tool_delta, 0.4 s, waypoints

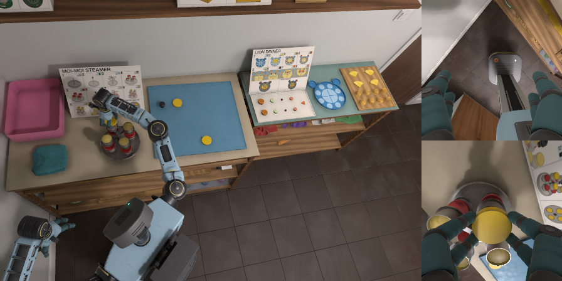R -336 1425 768, 0 100 0, 26 0 97, 43, tips 19 -29 130, 19 30 131, -19 29 130, -19 -28 131. L -426 1259 159, 0 100 0, 56 0 83, 112, tips 19 66 131, 19 -66 131, -19 -66 131, -19 66 131. Base. Camera 1607, 12 89 43, 99 -14 0

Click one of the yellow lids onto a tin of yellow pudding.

R501500507500500500485t499515496i501474491m501478493r501523492 L501500500 B500500500
